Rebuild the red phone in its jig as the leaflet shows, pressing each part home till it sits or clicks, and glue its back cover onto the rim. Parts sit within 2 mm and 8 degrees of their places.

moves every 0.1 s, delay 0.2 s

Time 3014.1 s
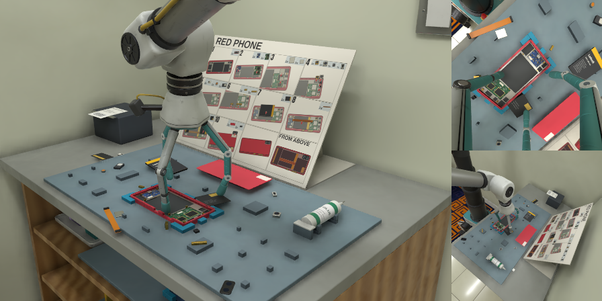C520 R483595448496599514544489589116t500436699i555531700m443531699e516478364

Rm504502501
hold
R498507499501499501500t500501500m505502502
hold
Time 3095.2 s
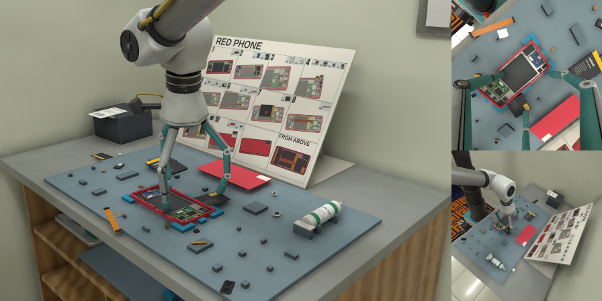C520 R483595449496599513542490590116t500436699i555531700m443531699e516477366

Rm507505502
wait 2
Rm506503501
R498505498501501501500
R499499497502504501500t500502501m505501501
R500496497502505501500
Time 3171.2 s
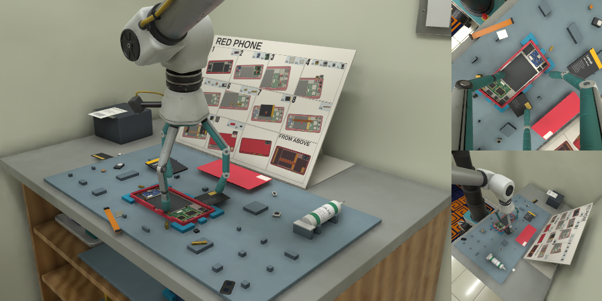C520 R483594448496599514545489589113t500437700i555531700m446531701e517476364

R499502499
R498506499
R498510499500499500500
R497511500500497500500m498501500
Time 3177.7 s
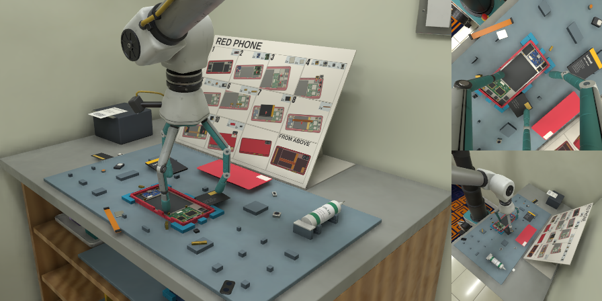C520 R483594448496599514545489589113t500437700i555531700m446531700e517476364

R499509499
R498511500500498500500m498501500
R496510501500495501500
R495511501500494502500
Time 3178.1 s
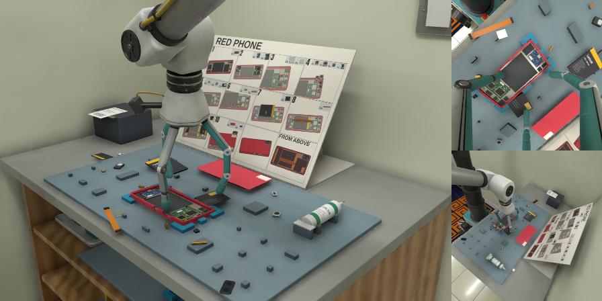C520 R484595448496599514545489589114t500436700i555531700m445531699e517476364

R496511500500495502500m500503501
hold
R498510499m503504502
Rt500499500m504504502
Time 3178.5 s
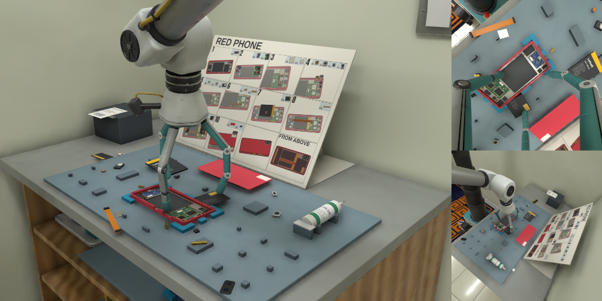C520 R483595449496599513540489591116t500436700i555531700m441529698e517476366

Rm504504502
Rm505505502
hold
Rm504503502
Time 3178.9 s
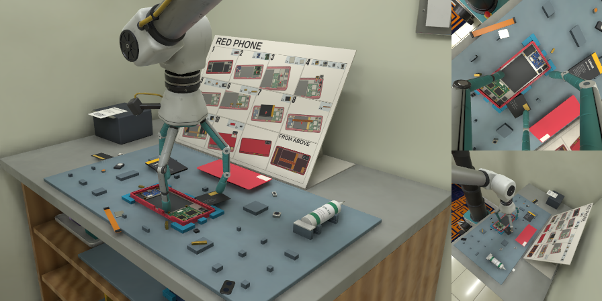C520 R483595449496599513540490591116t500436699i555531700m442531699e516476366

hold
R498510498m504502502
hold
hold
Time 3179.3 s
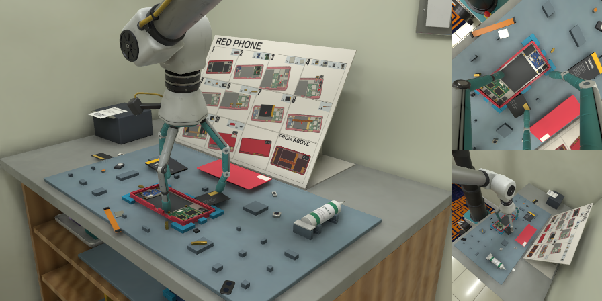C520 R483595449496599513540490591116t500436699i555531700m444533699e516476366

hold
Rm503500501
Rt500500501
Rm503499501
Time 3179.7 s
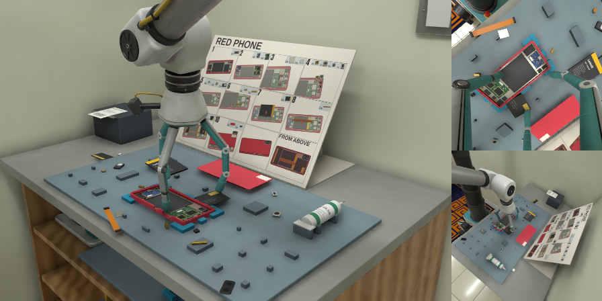C520 R483595449496599513540489591116t500436699i555531700m445534700e516476366

hold
R499507497501501502500m502499501
R500501496501504502500m502498501
R500498496502506501500t500501500
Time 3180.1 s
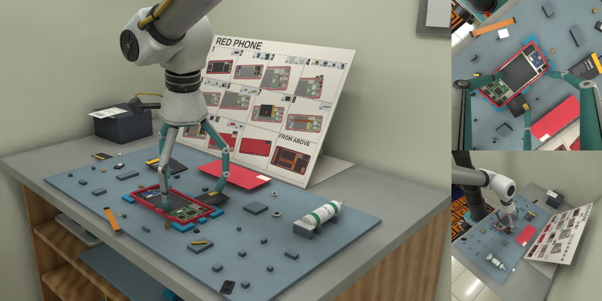C520 R483595449496599513540489591116t500435700i555531700m445534699e516476366

Rm500497501
Rm499497501
Rm498498500
hold
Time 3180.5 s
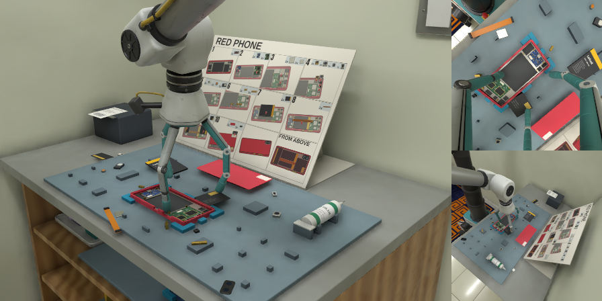C520 R484594448496599514544489589113t500436700i555531700m447533700e517476364

Rm498499499
hold
R499504499
R499509499m498500500
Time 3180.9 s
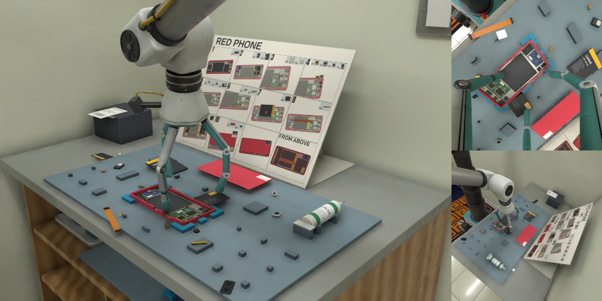C520 R483594448496599515545488589114t500436700i555531700m446531700e517476363

R498511500499497501500
R496511501499494501500
R496511501499494502500
Rt500499500
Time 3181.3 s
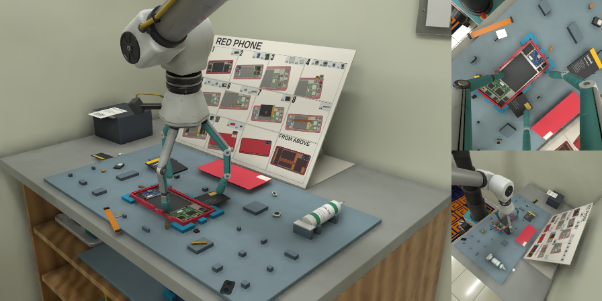C520 R483595448496599515544488589114t500436699i555531700m445531699e517477364

Rm502503501
hold
Rt500500501m504504502
Rm504504502
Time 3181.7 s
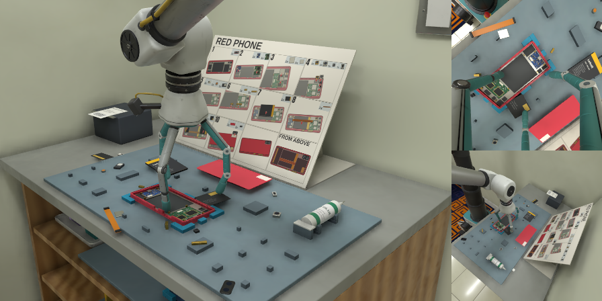C520 R483595449496599513540489591116t500436699i555531700m442529698e516476366

R498510498501499502500m504504502
Rm504504502
hold
hold
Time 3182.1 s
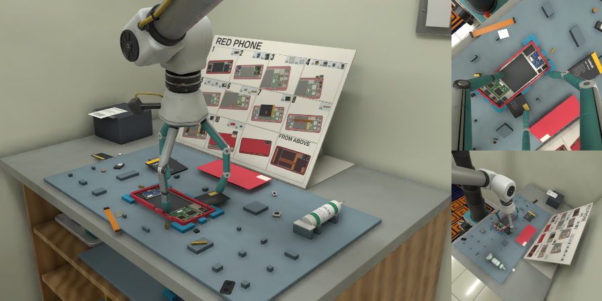C520 R483595449496599513540490591116t500436699i555531700m443531698e516476366

Rm504503502
hold
hold
Rm503501502
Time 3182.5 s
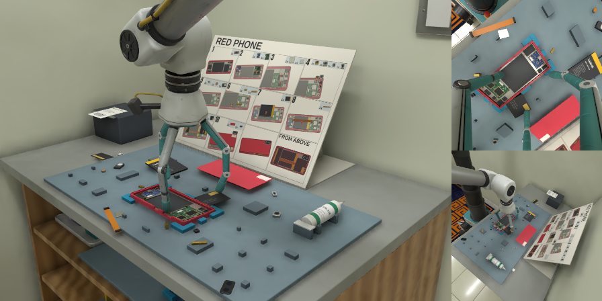C520 R483595449496599513540489591116t500436700i555531700m444533699e516476366

hold
hold
Rm502500502
R498510498t500501500m502499501
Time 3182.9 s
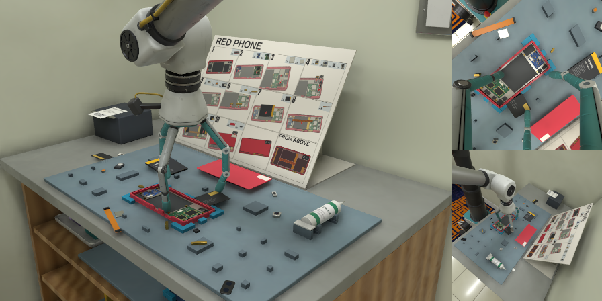C520 R483595449496599513540489591116t500436700i555531700m445534700e516476366

R499506497501501502500
R500500497501504502500
R500498496501505501500m501498501
R500498497501504501500
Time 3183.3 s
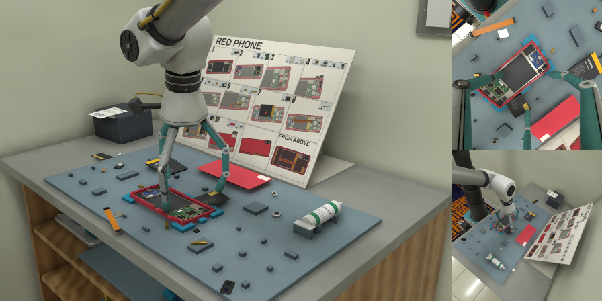C520 R483595449496599513540489591115t500436699i555531700m446534700e516476366

R498499498m498497500
hold
Rm498498500
Rm498499500
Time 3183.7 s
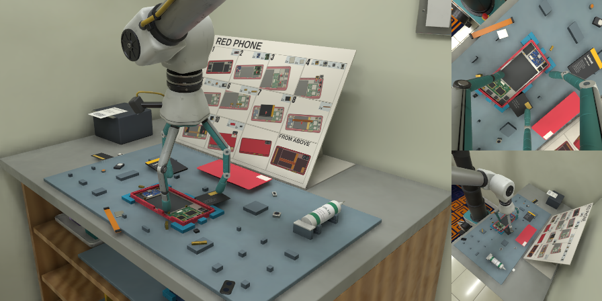C520 R484594448496599514544489589114t500436699i555531700m447533701e517476364

Rm499500499
R498504499e500499504
R498509499m500501499e499501506
R497510500500497500500
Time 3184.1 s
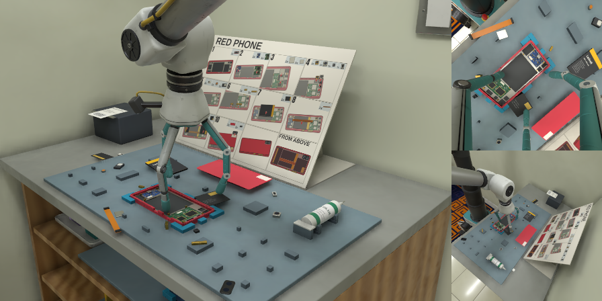C520 R483594448495599514545489589114t500436699i555531700m445531700e517477364

R496509501500494501500
R496510501
R497510501500496502500m501502502
hold
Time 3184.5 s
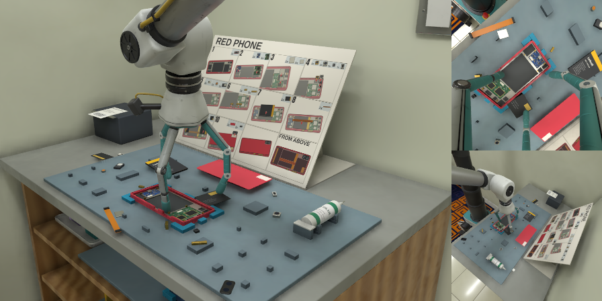C520 R483595449496599514542489590116t500436699i555531700m443531698e517476365

Rm503502502
Rt500500501
Rm504502502
hold
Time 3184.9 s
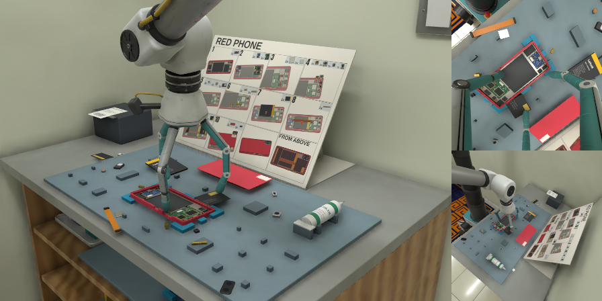C520 R483595449496599513540490591116t500436699i555531700m443531699e516476366

hold
hold
Rm504501502
hold
Rt500501500
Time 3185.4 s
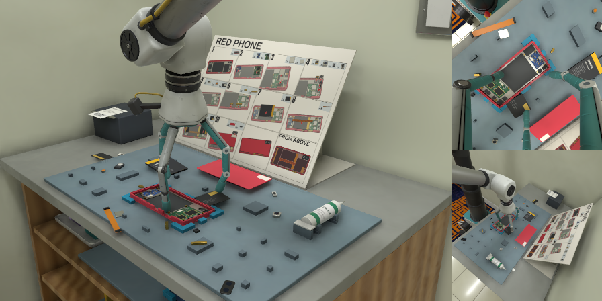C520 R483595449496599513540489591116t500436700i555531700m444533699e516476366

hold
Rm503500501
hold
hold
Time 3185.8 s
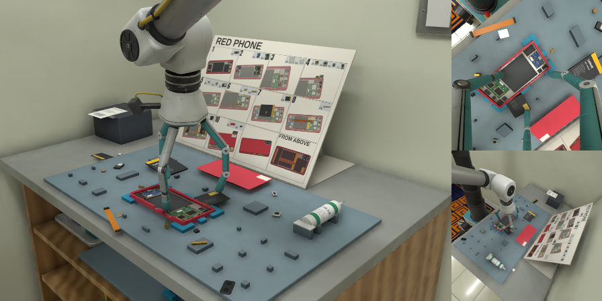C520 R483595449496599513540489591116t500435699i555531700m445533700e516476366

Rt500502501m502499501
hold
R499505497501502502500
R500500496501505501500m502499502
